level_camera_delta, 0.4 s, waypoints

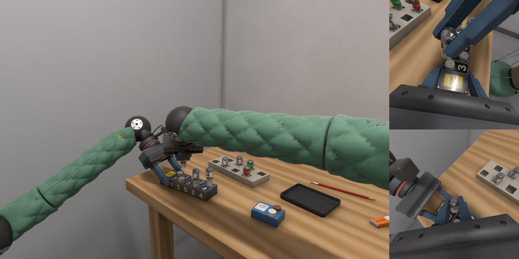R -39 324 785, -5 70 71, 100 -1 7, 20. L -69 397 780, 60 66 -45, -60 0 -80, 60. Camera 417, 0 29 96, 100 1 0

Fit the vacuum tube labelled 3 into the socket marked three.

R489508498499491501480 L501510499500500501490
